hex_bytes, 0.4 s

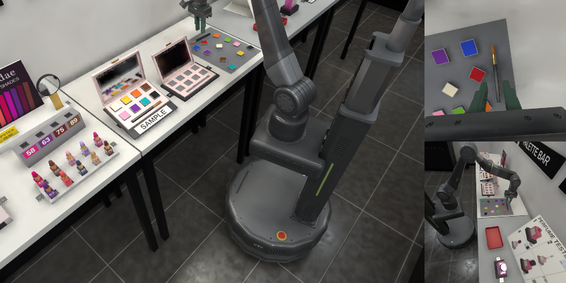R -46 790 1351, 1 100 0, -69 1 72, 26. Camera 1708, 1 77 64, 100 -1 0

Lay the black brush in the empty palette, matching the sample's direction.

7FF7F6815800800800C2B
